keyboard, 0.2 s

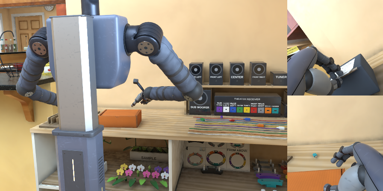R -58 347 1766, -61 62 49, 41 -27 87, 46, tips 15 16 124, 24 77 125, 6 78 125, -9 40 66, -21 39 59. L -458 380 1970, 10 67 73, -9 74 -67, 0, tips 15 -39 123, 25 -54 126, 6 -55 125, -10 -40 60, -21 -40 54. Base. Camera 479, 0 17 99, 100 3 0

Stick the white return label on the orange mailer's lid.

L> x1 ring 0 -1 -1 little 0 -1 -1
